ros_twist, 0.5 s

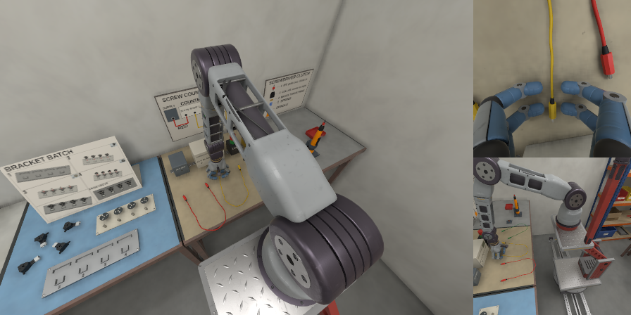R 707 8 4, -1 0 -100, 21 98 0, 25, tips 18 -20 131, 18 20 131, -18 20 131, -18 -20 131. Base. Head -27 49. Camera 188 155 772, 59 -30 -75, -45 -89 0

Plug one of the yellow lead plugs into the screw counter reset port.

twist: {linear: {x: 0.000, y: 0.001, z: -0.010}, angular: {x: 0.00, y: 0.00, z: 0.00}}
gripper: {position: 0.025}
thumb: {thumb_x: 0.000, thumb_y: 0.000, thumb_z: 0.000}
index: {index_x: 0.000, index_y: 0.000, index_z: 0.000}
middle: {middle_x: 0.000, middle_y: 0.000, middle_z: 0.000}
ring: {ring_x: 0.000, ring_y: 0.000, ring_z: 0.000}
cmd_vel: {linear: {x: 0.000, y: 0.000}, angular: {z: 0.000}}
head: {pan: 0.00, tilt: 0.00}
